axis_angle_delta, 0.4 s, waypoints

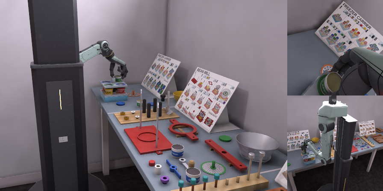R 261 -426 147, 0 0 -100, 20 -98 0, 48, tips 19 20 149, 31 88 150, 8 87 150, -13 50 67. Base. Camera -1629 60 600, 90 -33 -29, -34 -94 2

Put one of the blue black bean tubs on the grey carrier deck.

position: -1.1 -1.8 4.4; rotation: 0.06 0.14 0.99 2.2; gripper: 7.5; thumb: 0.0 -1.3 0.0; index: 0.0 1.6 0.0; middle: 0.0 1.6 0.0; ring: 0.0 -0.1 1.0
base: 0.0 0.0 0.0
